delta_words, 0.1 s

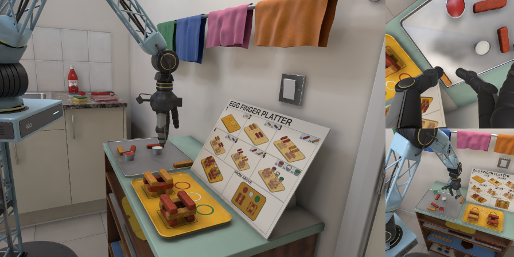R -93 306 965, 1 100 1, 9 -1 100, 26, tips 0 -26 176, 30 125 157, 0 24 178, -30 124 157. Camera 1277, 1 27 96, 100 -5 0

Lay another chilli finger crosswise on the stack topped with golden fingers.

R left 18 down 2 away 64 tipaway 1 ccw 11 open 1t500501500i500499500m500500500r500500500
